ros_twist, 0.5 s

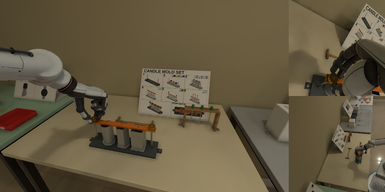R 465 126 146, 0 0 -100, 100 -4 0, 20, tips 13 46 175, 34 89 178, 8 84 177, -14 61 80, -31 59 72. Base. Camera 157 -332 495, 77 46 -44, 51 -86 -2

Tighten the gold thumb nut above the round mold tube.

twist: {linear: {x: -0.001, y: 0.000, z: 0.033}, angular: {x: 0.00, y: 0.00, z: 0.00}}
gripper: {position: 0.040}
thumb: {thumb_x: 0.013, thumb_y: -0.024, thumb_z: 0.003}
index: {index_x: 0.000, index_y: 0.013, index_z: 0.000}
middle: {middle_x: 0.002, middle_y: 0.028, middle_z: 0.004}
ring: {ring_x: 0.001, ring_y: -0.003, ring_z: 0.011}
little: {little_x: 0.000, little_y: -0.006, little_z: 0.013}
cmd_vel: {linear: {x: 0.000, y: 0.000}, angular: {z: 0.000}}
